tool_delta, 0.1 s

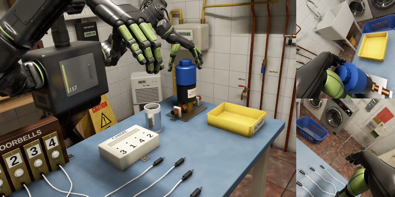R -38 108 466, 0 100 0, 80 0 -60, 96, tips 15 -12 123, 21 106 124, 4 106 125, -13 107 122, -28 104 102. L 119 237 870, 0 100 0, -100 0 -5, 96, tips 15 11 123, 21 -102 125, 5 -105 125, -13 -106 122, -28 -103 103. Base. Camera 430, -3 38 93, 100 9 0

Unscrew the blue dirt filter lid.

R500500500500500500500 L498500500499500554500t500500500i500497499m500499500l500500501 B500500500
